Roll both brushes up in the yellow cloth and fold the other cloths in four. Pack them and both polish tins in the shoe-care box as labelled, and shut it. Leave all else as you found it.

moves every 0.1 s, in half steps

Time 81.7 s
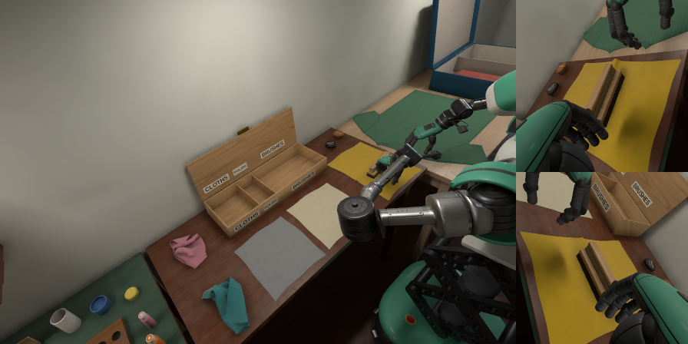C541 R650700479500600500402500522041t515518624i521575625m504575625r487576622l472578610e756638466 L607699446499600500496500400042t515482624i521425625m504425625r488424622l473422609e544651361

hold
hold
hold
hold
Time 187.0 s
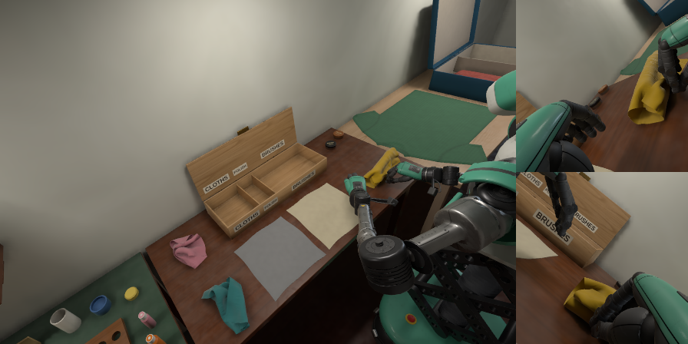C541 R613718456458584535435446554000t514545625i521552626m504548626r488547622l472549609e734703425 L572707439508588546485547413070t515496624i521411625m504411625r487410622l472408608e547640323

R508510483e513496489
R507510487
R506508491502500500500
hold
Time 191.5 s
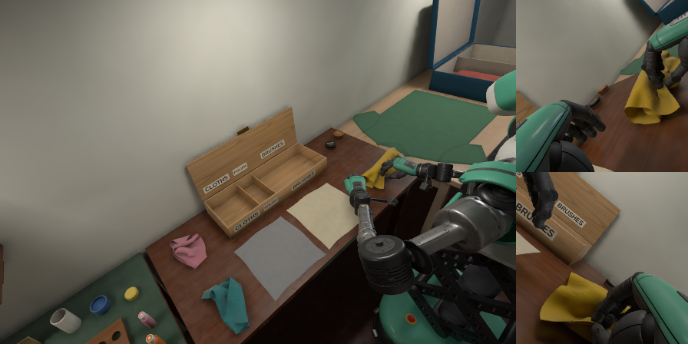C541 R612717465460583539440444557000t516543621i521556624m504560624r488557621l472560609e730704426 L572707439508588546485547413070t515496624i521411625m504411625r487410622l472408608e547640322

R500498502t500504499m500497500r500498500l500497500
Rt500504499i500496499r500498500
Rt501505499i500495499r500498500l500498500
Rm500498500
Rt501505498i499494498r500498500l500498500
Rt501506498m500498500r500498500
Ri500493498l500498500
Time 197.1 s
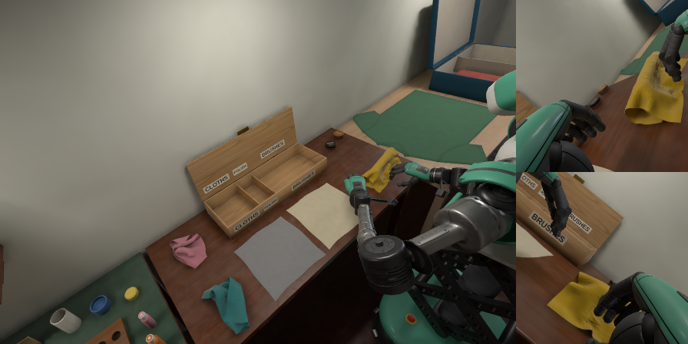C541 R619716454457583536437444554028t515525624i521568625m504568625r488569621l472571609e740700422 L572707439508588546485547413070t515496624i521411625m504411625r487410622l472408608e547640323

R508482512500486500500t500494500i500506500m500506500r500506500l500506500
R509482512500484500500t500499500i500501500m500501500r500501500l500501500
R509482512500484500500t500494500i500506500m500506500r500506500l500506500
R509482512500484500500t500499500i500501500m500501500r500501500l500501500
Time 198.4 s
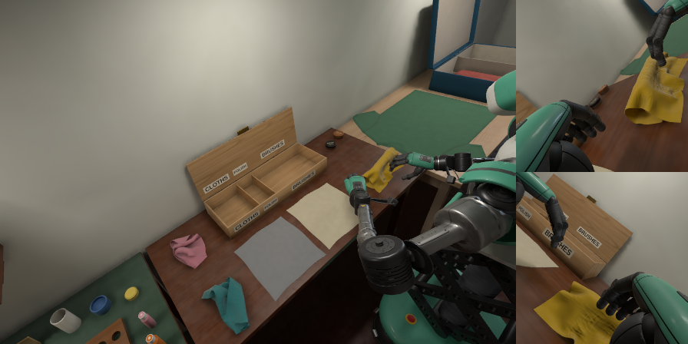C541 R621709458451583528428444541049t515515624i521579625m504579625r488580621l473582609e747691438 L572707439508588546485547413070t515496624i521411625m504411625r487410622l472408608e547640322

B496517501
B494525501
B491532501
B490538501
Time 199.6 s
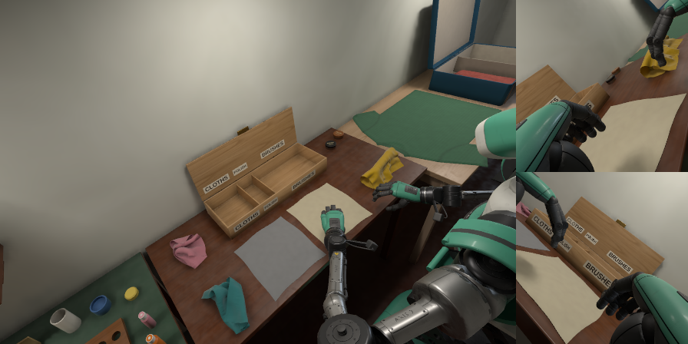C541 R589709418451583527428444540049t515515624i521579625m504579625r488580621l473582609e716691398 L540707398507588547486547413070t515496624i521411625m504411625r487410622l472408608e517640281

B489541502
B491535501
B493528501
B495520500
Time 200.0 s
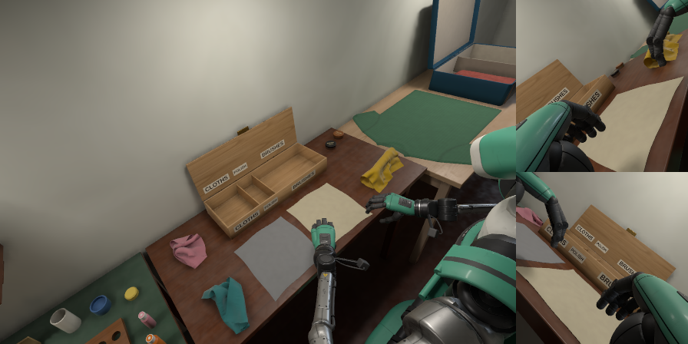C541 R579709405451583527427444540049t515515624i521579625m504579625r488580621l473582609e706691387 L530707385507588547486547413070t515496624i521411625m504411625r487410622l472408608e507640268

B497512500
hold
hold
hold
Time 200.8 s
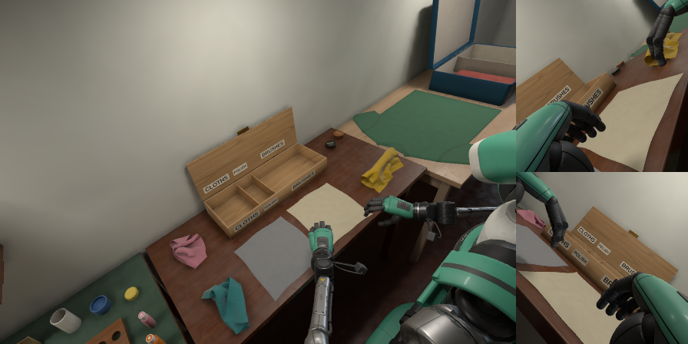C541 R578709403451583527427444540050t515515624i521579625m504579625r488580621l473582609e704691384 L528708383507588547487547413070t515496624i521411625m504411625r487410622l472408608e506641266

R506514512t500495500i500505500m500505500r500505500l500504500 L514514503504492499500i500497500m500497500l500497499
R508514512502496502500t500498500i500502500m500502500r500502500l500502500 L514514503506490499500l500498499
R507514514t500494500i500506500m500506500r500506500l500503500 L516516504506488499500t500504500i500496500m500497500r500497500l500497499
R507516514502496502500t500498500i500502500m500502500r500502500 L518518504506486499500t500503500i500497500
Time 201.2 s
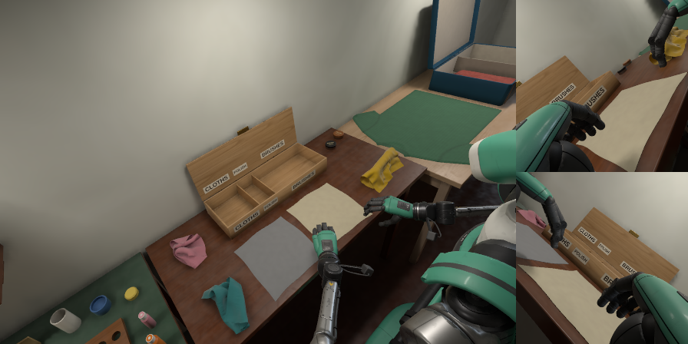C541 R579713405449582527427443538057t514511624i521583625m504583625r487584621l473586609e707689384 L531711384504586550493550414076t515499624i521407626m504407625r487407622l472406607e506646266

R507516516502496502500t501493500i500507500m500507500r500507500l500506499 L519518506508486500500t500505500i500495500m500495500r500495500l500496498
R509518516502496502500t501498500i500502500m500502500r500502500l500503500 L519520504508486500500t500502500i500498500m500497500r500497500l500498499
R509518516502496502500t500493500i500506500m500507500r500506500l500506498 L519522504508486500500t500504500i500496500m500495500r500495500l500496498
R509520516502496502500t500498500i500502500m500502500r500502500l500502499 L519520504508486500500m500497500r500497500l499496498
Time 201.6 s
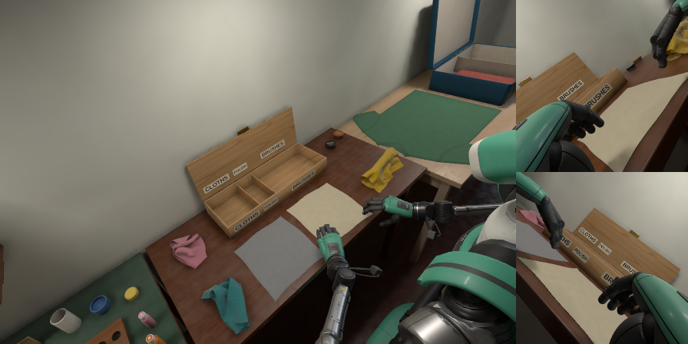C541 R580716409447581526427441535068t515505625i521589625m504589625r487589622l472591609e709687384 L534715385498584555502555416086t515503624i521403626m504403625r487402622l473404606e506651269

R509520516502496502500t500493500i500507500m500507500r500507500l500506498 L519522504508486500500t500505500i500496500m500495500r500495500l499495497
R506518518502496502500t500497500i500502500m500502500r500502500l500502499 L518522502506486499500t500502500m500498500r501498500
R505518515501498504500t500492500i500507500m500507500r500507500l500505498 L516522504506488499500t500504500i500496500m500496500r501496500l500495497
R505520515502498502500t500497500i500502500m500502500r500502500l500502499 L514522503506490501500
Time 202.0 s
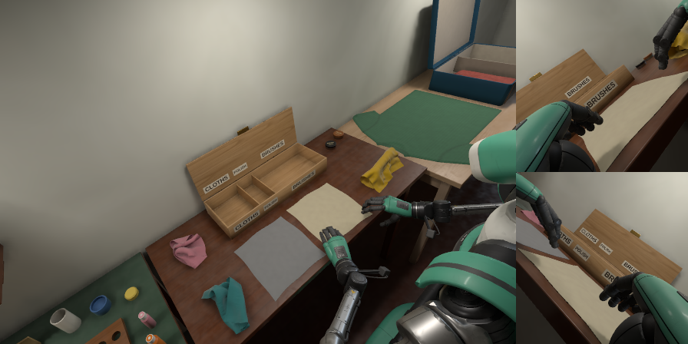C541 R582720412445579526428439533080t515499625i521594625m504594625r487595622l472596607e710686383 L538719386493581559510559420095t515508624i521398625m504398625r488398622l473402606e506656273

R504520511502498502500t500493500i500507500m500507500r500507500l500506497 L514522503506490501500t500503499i500498499m500497500r500497500l499495497
R503520513502498502500t500497500i500503500m500503500r500503500l500503499 L512520501506492501500i500498500m500498500r500498500l499495497
R500518510t500496500i500505500m500505500r500505500l500504498 L508520502506494501500
R498518510500498502500 L504520501
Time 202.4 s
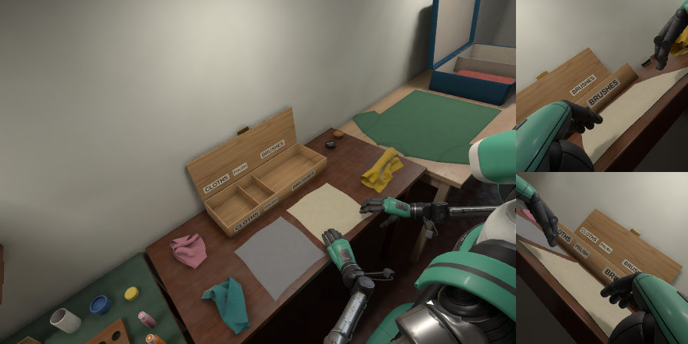C541 R582724415443578525428438531092t515493625i522601625m503600625r487601622l472601604e709688381 L540724387489578562513563423096t515511623i521396625m504395626r488394622l473400604e506661276

R496518509 L502518502502498498500t500501500
R494516509502500502500t500499500 L497518505502500500500
R492516508 L494518509502500500500
R492516508502500502500 L494516509
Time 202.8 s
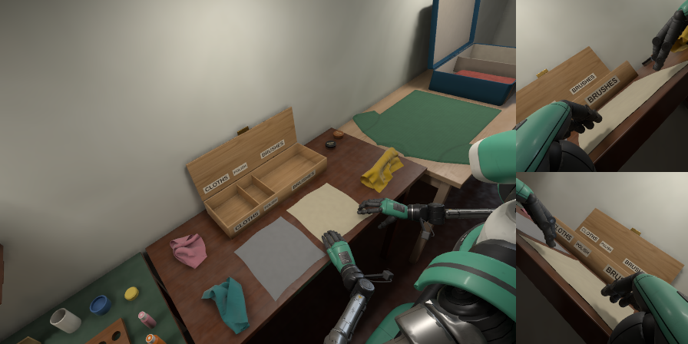C541 R581728416442577526429436531096t515491624i522603625m503602625r487602622l473600604e707691379 L539728388489577563514564424096t515512623i522395624m504395626r488394622l473400604e507664278

R494516509 L494516509
R496516507 L494516507502500500500
R497514503 L497514503
R500514500 L500512500
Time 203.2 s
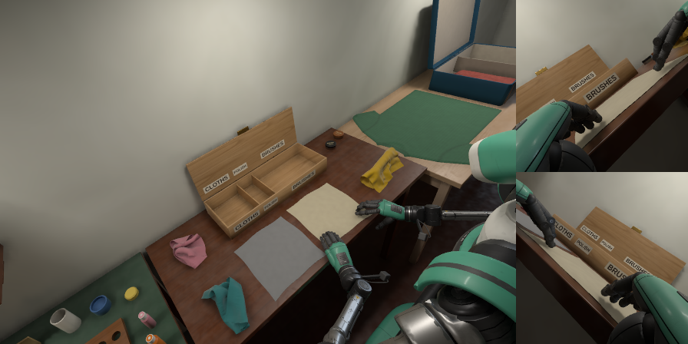C541 R580731418441577526430436530096t515491624i522603625m503602625r487602622l473600604e705693378 L538731389489576563514564425096t515512623i522395624m504395626r488394622l473400604e508666280

R502508498 L502508498
R503504497 L503504497
R505502495 L503502495
R506500493i499499500m501499500 L506502491m501502500
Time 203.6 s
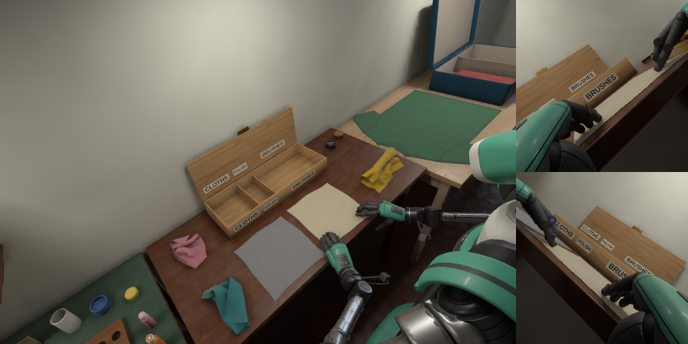C541 R580732417441577526430436530096t515491624i521603625m503603625r487602622l473600604e705693376 L539732389488576564514565425096t515512623i522394624m504393625r488394622l473400604e508666280

R507500489 L509502488i499501500
R509500488 L511500486
R511500486 L512500484i499502501m500503501
R511502486m500498500 L512500482m500503501
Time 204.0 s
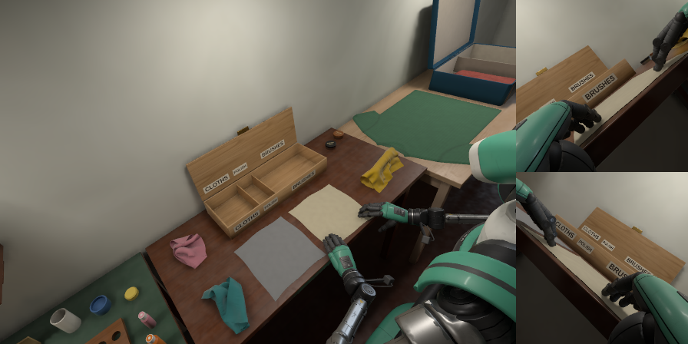C541 R582732415441577526430436530096t515491624i521603625m504603625r487602622l473600604e706693373 L541732386488576564514565425096t515512623i521394624m504393625r488394622l473399604e508667278

R511502486i500498501 L515502481m500504501
R511500486 L517500481
R512500484 L515500481i500503500
R512500484m500497501 L512502482
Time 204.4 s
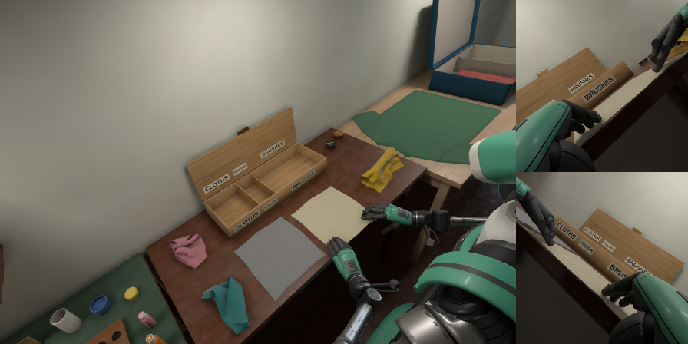C541 R584732412441577526430436530096t515491624i521603625m504603625r487602622l473600604e708692369 L544732383488576564514565425096t515512623i521395624m504394625r488394622l473399604e509667276

R511502486 L512502482
R509502488 L512502484i500503501m500504501
R509502490 L511502486i500505502
R506502491i500497501 L509502490i500507502
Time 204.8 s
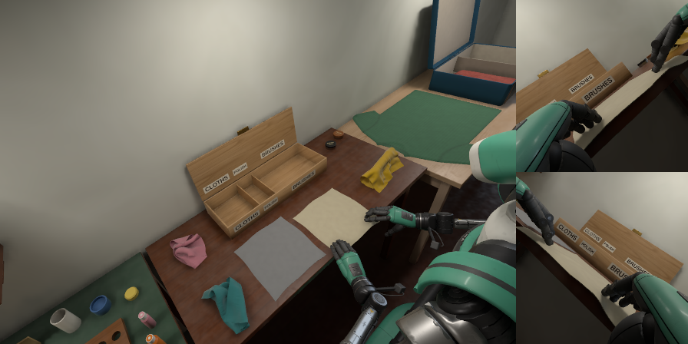C541 R586732409441576526430436530096t515491624i521603625m504603625r487602622l473600604e710691365 L546732379488576564514565425096t515512623i521395624m504394625r488394622l473399604e509667274

L506502493i500508502m500505500
R502502498 Li500509502
Rm500497500 Li500510502
Li500511503
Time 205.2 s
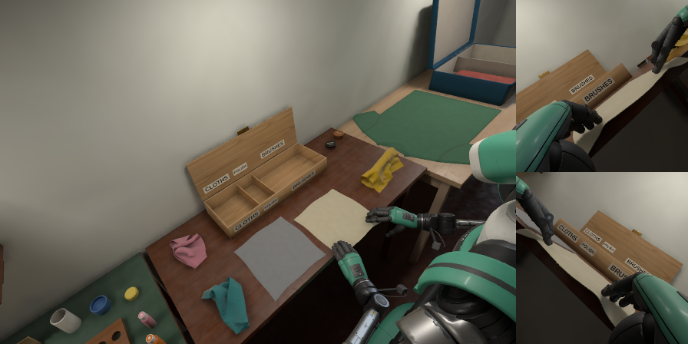C541 R587732409441576526430435530096t515491624i521602625m504602625r487602622l473600604e710691364 L547731378488576564514565426096t515512623i521398625m504397625r488394622l473399604e509667274

Li500512503m500502501
Lm500501501
Ri500498500
Lm500499500
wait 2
R493498503t500502500i500501499r500497500l500499501 L500500508t500497501i500506502m500502500r500503500l499499500
R487492505t500507502i500499500r500495500l500497501 L500492516t500496501i500504501m500501500r500508500l500503502
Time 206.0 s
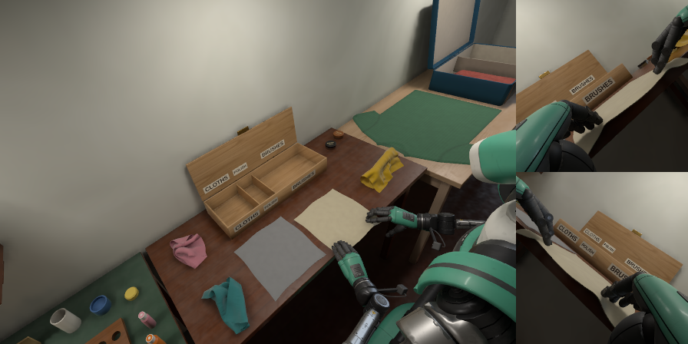C541 R587732409441576526430435530094t515492624i521601626m504601625r487602622l473600604e710691364 L547731378488576564514565426096t515511623i521398625m504396626r488394622l473399604e509667274

R482488508t500514503i500497501m500496500 L501488525t500499501i500501500r500501500l500502501
R479486512t500514502i500497501m500496500r500497500l500498501 L497484530t500495501i500496499m500504500r500504500l500502501
R478490514t500497499i500505499m500499500r500501500l500501500 L493488529t500496500
R480494516t500493498i500503498m500499500r500501500 L488492524t500495500l500501500
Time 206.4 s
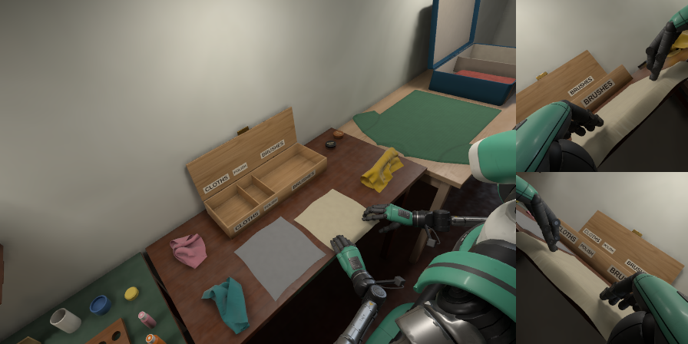C541 R583729411441577526430436530077t515505627i521597627m504597625r487598622l473598606e708692371 L547728384489576564514565425092t515507624i521399626m504400626r488401622l472401605e509667277

R482496516m500501500 L487496522t500497501i500499500m500499500r500502500l500501501
R483496519t500498499i500501499m500499500r500499500l500499500e487504532 L486496524t500493502i500504501m500501500e494496517
R483496519e487504530 L487498522t500500499i500503500m500502500
R484498517t500501500r500498500l500499501e488504526 L487498520t500500499i500503500m500504500r500501500
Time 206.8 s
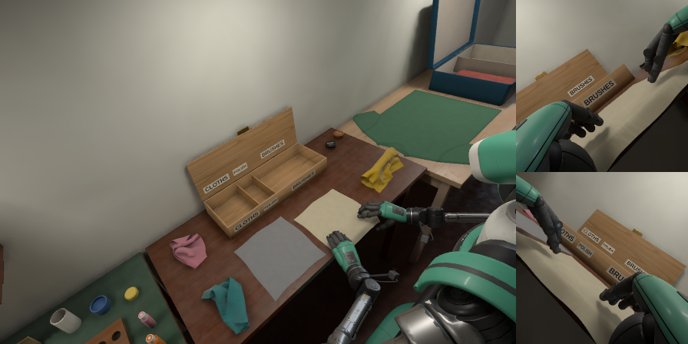C541 R580729414441577526430436530084t515497625i520595627m504597625r487598622l473597606e705693377 L544728388489576564514565425086t515501626i521400626m504401626r488402622l472402606e508667280

R487498511i500508498e490502518 L491498514i500502499l500501500
R492498508t500507501i500505499m500498500r500498500l500498501e493500511 L494496509t500501500i500501500m500501500r500503500l500502501
R497496503t500503500m500497500r500497500l500499500e497500505 Lt500491501i500505501m500503500l500502501
R500496500i500494499m500495500r500495500l500499500e502498502 L498496500t500497500i500504500m500504500r500503500l500504502
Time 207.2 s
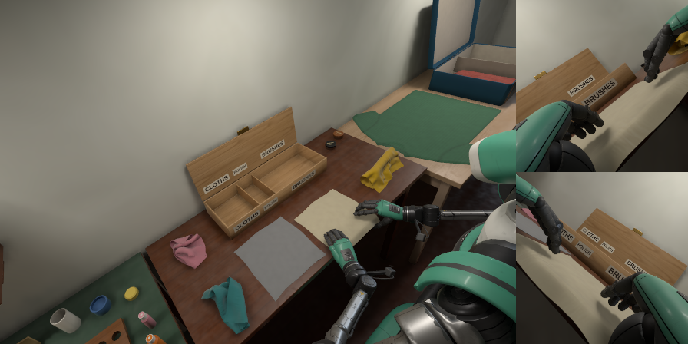C541 R577729416441577526430436530081t515501625i521600626m504595625r487595622l473596606e704693380 L542727391489576564514565425082t515501625i521403626m504404626r488405622l472404606e508666281

R502494500t500500499i500492499m500495500l500497502e503496503 L498496498m500504499r499504500l500502501
R504492501t500502499i501492499m500495500r500495500l500494503e506496501 L499492496t500501499i500503499m500505500r499504500l500503501
R504494499t500503500i501498500m500495500r500496500e506496501 L501494494t500499500i500503500m500505500r500504500l500504501
R504494499t500505500i500495500m500495500r500495500l500494502e506496501 L501494496t500495500i500504500m500505500r500504500
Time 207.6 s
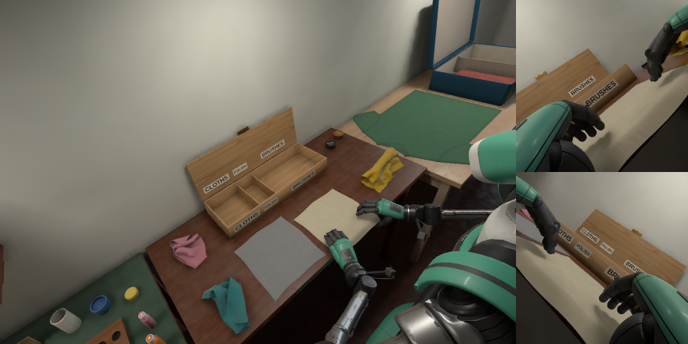C541 R578727416441577526430436530073t515502624i521591625m504590625r487590622l472592608e705692380 L542727390489576564514565425075t515499625i521408625m504410625r487409622l472407608e507666280

R504494499t500505500m500496500r500495500e504496501 L499494496t500497500i500505500m500505500r500504500l500505501
R506496499i500494500m500495500r500495500l500496500e506496499 L499496496t500495500m500505500r500504500l500506501
R505496497t500504500i500495500m500496500r500496500l500497500e506496499 L499494496t500493500i500504500m500505500r500505500
R505494497t500505500i500495500m500495500r500495500l500497500e504496499 L501494496t500495500i500505500m500505500r500505500l500505500
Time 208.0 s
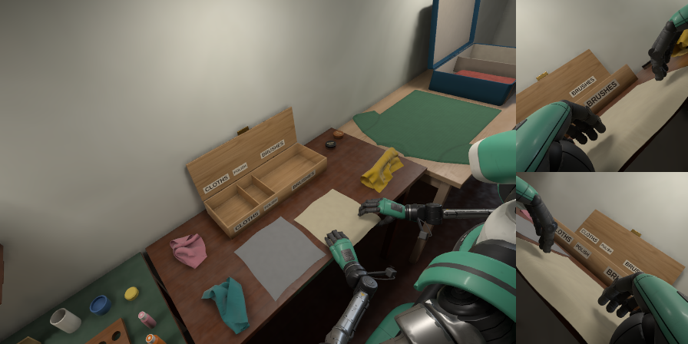C541 R579726416441577526430436530063t515507624i521586626m504584625r488584622l473586610e706691380 L542726389489576564514565425064t515494625i521413625m504416625r487413622l472414609e507665279

R504494499i500496500m500496500r500496500l500496500e504496499 L501494494t500492500m500505500r500505500l500504500
R504496499t500504500i500495500m500495500r500495500e504496499 L501496494t500496500i500505500m500505500r500505500l500504500
R504496499t500504500i500495500m500495500r500496500l500497500e504496499 L501496494i500505500m500504500r500505500l500504500
R505496497t500504500i500495500m500495500r500495500l500497500e506496499 L501496494t500497500i500505500m500505500r500505500l500505500
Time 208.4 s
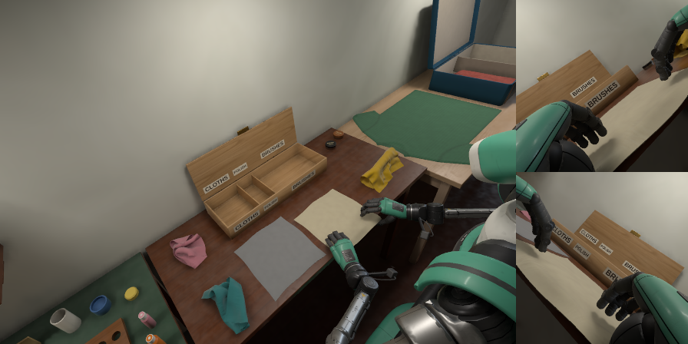C541 R580726416441577526430436530052t515512624i521580626m504579625r488579622l473581610e707690380 L542725388489576564514565425051t515487625i521419625m504422625r487420622l472419609e507664278

R507496497t500504500i500495500m500496500r500495500l500497500e507496497 L501496494t500496500i500505500m500504500r500505500
R505496497t500504500i500495500m500495500r500495500l500497500e507496497 L501496494t500494500i500505500m500505500r500505500l500505500
R505494497t500504500i500495500m500496500r500496500l500497500e505496497 L501494494i500505500m500504500r500506500
R505494497t500507500i500494500m500495500r500495500l500497500e504496499 L501494494t500495500i500505500m500505500r500506500l500505500
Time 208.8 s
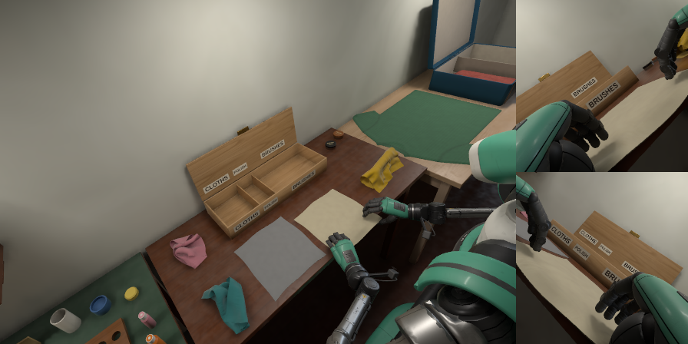C541 R581724415441577526430436530040t515517624i521573626m504572625r488572622l472577610e708690380 L543724387488576564514565425039t515481625i521426625m504428625r487427622l472426609e507664277

R505496497t500504500i500495500m500496500r500496500l500497500e506496499 L501496496t500495500i500505500m500504500r500505500
R505496497t500504500i500494500m500495500r500495500l500496500e504496499 L501496496t500494500i500505500m500505500r500505500l500505500
R504496499t500504500l500496500e505496497 L501496496t500494500i500505500
R504496499t500505500i500495500m500495500r500495500l500494500e505496497 L501496494t500494500i500506500m500505500r500505500l501505500
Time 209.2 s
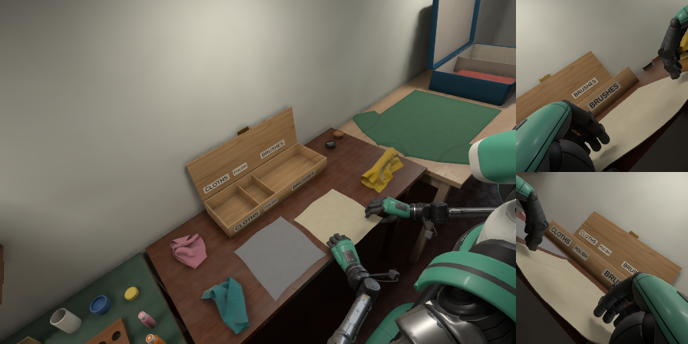C541 R582724415441577526430436530029t515523624i521566626m504566625r488567622l472573610e709689379 L543723386489576564514565425027t515475625i521432626m504434625r487433622l472431609e507663276

R505496497t500505500e504496499 L501496494t500496499i500503500m500501500r500504500l501504500
R505496497t500505500i500495500m500495500r500495500l500495500e504496499 L501496494t500493498i500503499m500502499r500506500l500506500
R504496499t500505500i500496500m500496500r500496500l500495500e504496499 L501496496t500497500i500503500m500502500r500503500l500502500
R504494499t500505500i500494500m500495500r500495500l500494500e504496499 L501494496t500497500i500505500m500505500r500505500l500505500
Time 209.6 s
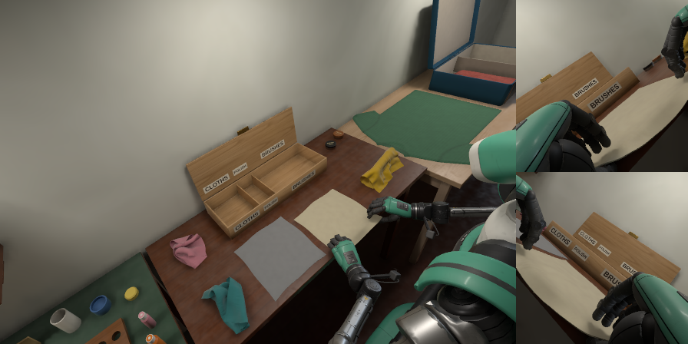C541 R583723414441577526430436530017t515529624i521561626m504561626r488562622l472567610e710688379 L543722385488576564514565425017t515469624i521437625m504436625r487439622l472437609e507662275

R505496497t500505500m500496500r500496500l500494500e504496499 L501494496t500498500
R505496497t500505500i500494500m500495500r500495500l500494500e504498499 L501496496t500496500i500505500m500505500r500506500l500505500
R502496498t500505500i500494500m500495500r500495500l500494500e504498499 L501496496t500496500i500505500m500505500r500506500l500506500
R502496500t500505500i500494500m500494500r500495500l500494500e502498500 Li500505500m500505500r500506500l500505500
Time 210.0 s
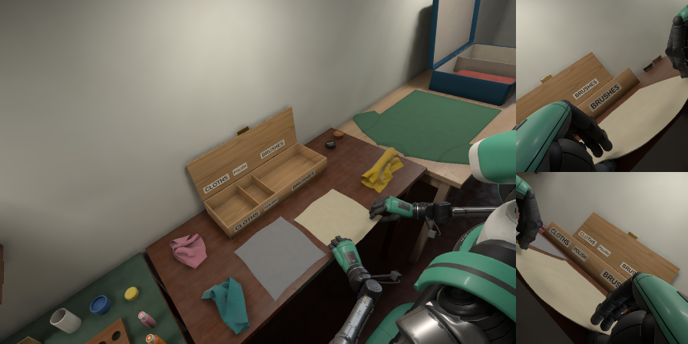C541 R583722414441577525430436531005t515535625i521555626m504556626r488556622l472559610e711687379 L543721384489576564514565425008t515466624i521442626m504442625r487445622l472442609e507662274

R502496500t500505500i500493499m500494500r500494500l501494500e502498500 L500496498t500496500i500506500m500505500r500506499l500506500
Rt500505500i500493499m500494500r500494500l501494500e500498500 Lt500496500i500506500m500505500r500506499l500506500
Rt500506499m500494499r500494500l501494499 Lt500496500i500506499m500505500r500505500l500506500
Rt500508499l500495499 Lt500496500i500506498m500505500
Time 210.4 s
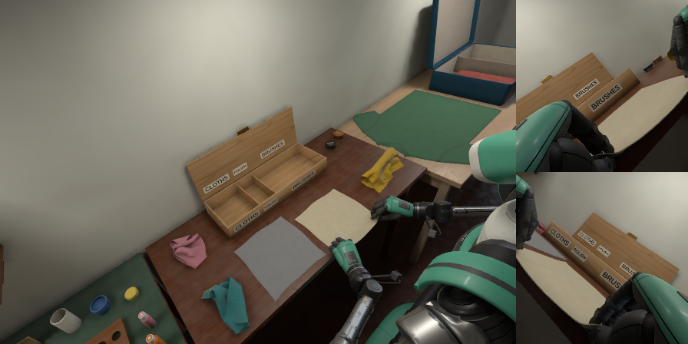C541 R584722414441577526430436530000t515537625i521551626m504550626r487550622l473553610e711687379 L543721384489576564514565425000t515462624i521448626m504448625r487451621l472448610e507661274

Rt500509497i499495498m500497498 Lt500494500m500505500
Rt501517494i499490497m500495497l500499500 Lt500493500
Rt502525490i498486495m500493496 Lt500492498m500502499
R500498498i498486494 Lt501483494i499509497m500505497
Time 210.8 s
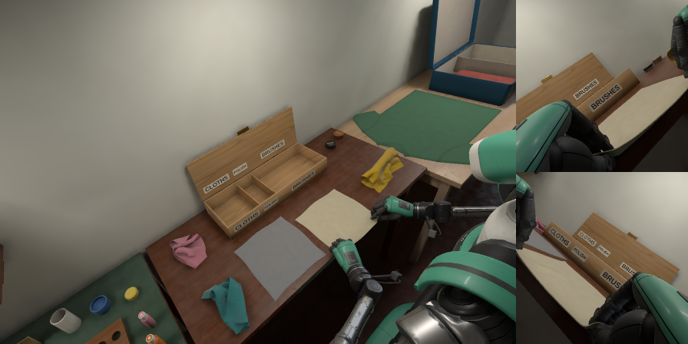C541 R584722414441577526430436530000t515539625i522551626m504549626r488547622l472549609e711687379 L543721384489576564514565425000t515462626i521448626m504451627r487453622l472451609e507662274

Rt503524490m501493496 Lt502476490i499514495m500508496
Rt503521492i500487495m501493497 Lt503475489i499515494m501508496
hold
Lt502476490i496514494m501508496
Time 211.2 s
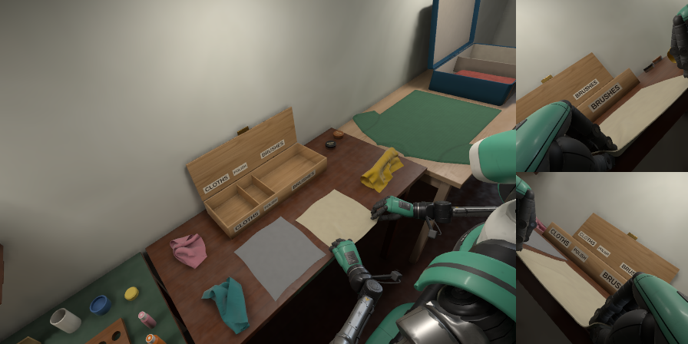C541 R584722414441577526430436530000t515540625i522550626m503549626r488547622l473549609e711687379 L543721384489576564514565425000t516459625i526451625m504451626r487453622l472451609e507662274

Rt503522491i497486494m502492496 Li493512495
Rt503523491
hold
Li499515494
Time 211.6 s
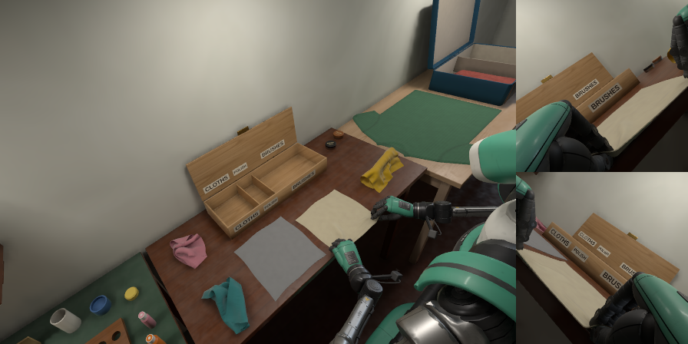C541 R584722414441577525430436530000t514540625i521551626m505549626r488547622l473549609e711687379 L543721384489576564514565425000t513458625i520449626m502451626r487453622l472451609e507662274

Rt503523491i499485494
Rt503524490
hold
Li495513494
R500498500 L498498500
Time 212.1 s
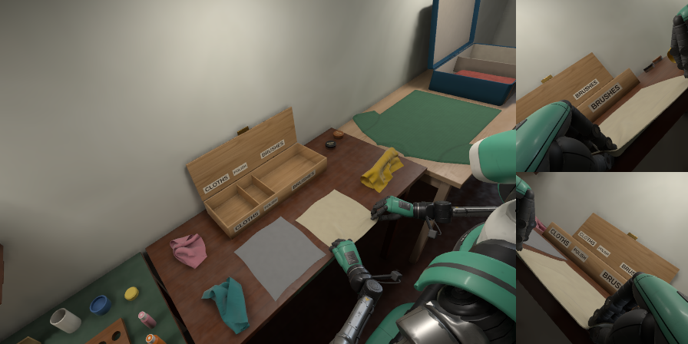C541 R584722414441577526430436530000t515540625i523550626m505550627r488547622l473549609e711687379 L543721384489576564514565425000t515459625i525451625m502452626r487453622l472451609e507662274

R500494502498500498500 L498494502496500499500
R497486503497500495500 L497488503494500499500
R494478507497500493500 L497480505490500498500
R494476507496500491500 L494476507488500499500
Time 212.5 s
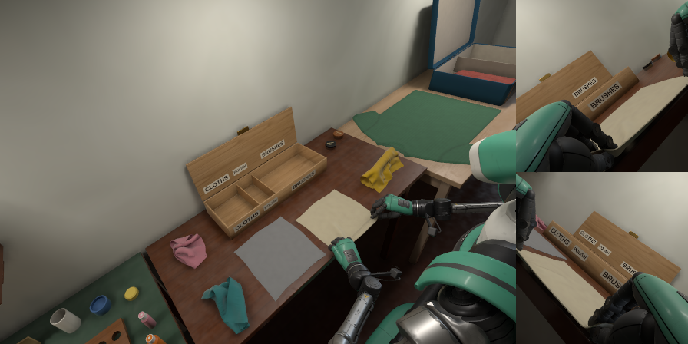C541 R583719414443579524428438531000t515540625i523550626m505550627r488547622l473549609e711684384 L543719384489579561515562423000t516458625i526450626m502452626r487453622l472451609e507660274

R492472508494500488500 L494472509486500499500
R492470506493500486500 L492474508486500499500
R492470508493500486500 L491472510486500497500
R491472510493500484500 L491472510484500496500
